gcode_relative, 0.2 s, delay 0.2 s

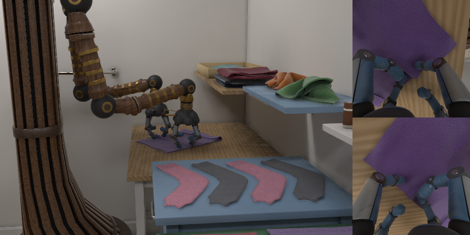R 566 -124 759, -2 7 -100, 91 42 1, 54, tips 0 -38 177, 34 0 132, 0 36 178, -34 0 133. L 474 78 760, 3 -6 -100, -91 -41 -1, 38, tips 0 27 177, 35 0 132, 0 -31 179, -34 0 132. Camera 46 -1943 1282, 25 95 -20, 97 -26 -1

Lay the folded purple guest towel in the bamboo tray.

T1 G91 G1 X-0.2 Y-0.8 Z2.2 A0.0 B0.0 C0.0 S61.0
T2 G91 G1 X0.0 Y0.0 Z0.0 A0.0 B0.0 C0.0 S37.8
